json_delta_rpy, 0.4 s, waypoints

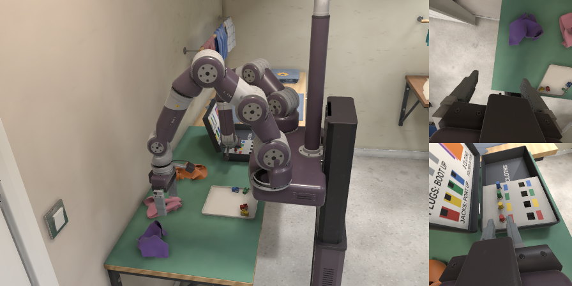R 325 -488 98, 5 -77 -64, -100 -6 0, 27. L 391 267 291, 0 0 -100, 0 -100 0, 94. Base. Camera -45 1204 1040, 24 -85 -47, -97 -24 -6

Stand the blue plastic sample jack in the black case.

{"right": {"position": {"x": -3.2, "y": 44.1, "z": 27.5}, "rotation": {"roll": 10.8, "pitch": 0.8, "yaw": 9.7}}, "left": {"position": {"x": -0.3, "y": 0.3, "z": 0.1}, "rotation": {"roll": -0.1, "pitch": -0.1, "yaw": 0.0}}, "base": {"forward": 0.0, "left": 0.3, "turn_left": 0.0}}
